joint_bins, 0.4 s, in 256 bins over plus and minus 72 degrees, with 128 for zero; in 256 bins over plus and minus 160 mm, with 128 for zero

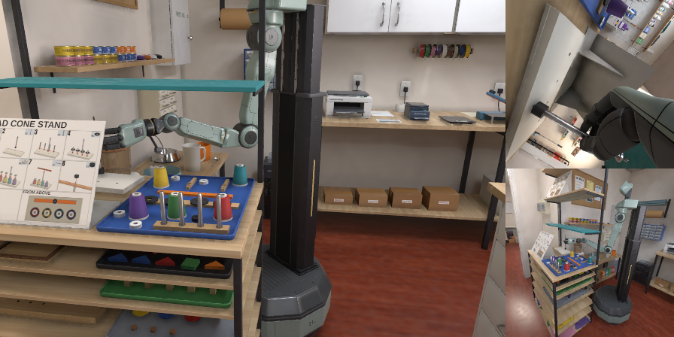R joints 8 7 104 21 -27 -105, 749 -85 1000, 81 -57 -12, 58 82 2, 6, tips 19 44 149, 31 68 150, 8 69 149, -14 52 67. Torso joints 647. Base. Camera 1096 1293 1327, -57 -76 -31, -80 60 0

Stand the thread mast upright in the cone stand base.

128 128 128 128 128 128 19 126 108 135 130 140 132 129 137 132 128 128 128 128 128 128 128
